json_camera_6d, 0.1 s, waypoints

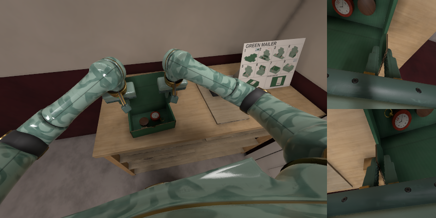R 26 -68 549, -8 34 94, -97 18 -15, 12. L -170 -27 518, -8 34 94, -96 22 -17, 12. Base. Head -15 53. Camera 574, 0 -60 -80
{"right": {"position": [0.026, -0.068, 0.549], "rotation": [0.223, 0.923, -0.313, -0.971, 0.183, -0.151], "gripper": 0.012}, "left": {"position": [-0.170, -0.027, 0.518], "rotation": [0.262, 0.914, -0.310, -0.961, 0.220, -0.166], "gripper": 0.012}, "base": [0.000, 0.000, 0.000], "head": [-0.261, 0.925]}

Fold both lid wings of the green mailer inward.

{"right": {"position": [0.021, -0.064, 0.549], "rotation": [0.198, 0.923, -0.329, -0.972, 0.143, -0.185], "gripper": 0.004}, "left": {"position": [-0.164, -0.026, 0.520], "rotation": [0.287, 0.904, -0.316, -0.957, 0.257, -0.134], "gripper": 0.004}, "base": [0.000, 0.000, -0.001], "head": [-0.260, 0.926]}
